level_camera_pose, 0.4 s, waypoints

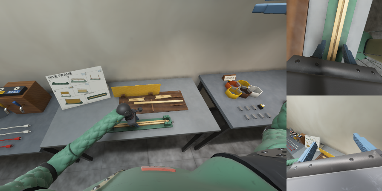R 391 76 450, -66 16 73, 72 -12 68, 110. L -44 768 367, 38 93 3, 9 0 -100, 50. Head -9 50. Camera 809, 0 77 64, 100 0 0
R598519363434516573572488568110 L489692342538593503509500400050 E500500

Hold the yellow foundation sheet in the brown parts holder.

R598519363434516573572487568110 L487672353526597502509500400034
